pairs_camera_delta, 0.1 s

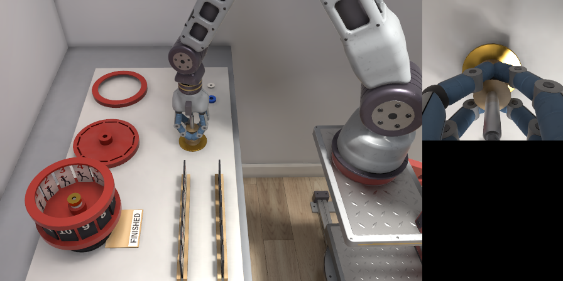R -51 -27 1065, 0 70 72, 100 7 -7, 0, tips 20 -4 145, 18 6 147, -18 5 146, -18 -5 146. Base. Camera 807, 0 -70 -72

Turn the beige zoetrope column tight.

position x=-1 y=-1 z=+0 rotation rx=+0.1 ry=-0.5 rz=+0.2 grip=+14 thumb thumb_x=-1 thumb_y=-14 thumb_z=+2 index index_x=+0 index_y=+12 index_z=+0 middle middle_x=+0 middle_y=+13 middle_z=+1 ring ring_x=+0 ring_y=-13 ring_z=+1 | base forward=+0 left=+0 turn_left=+0.0
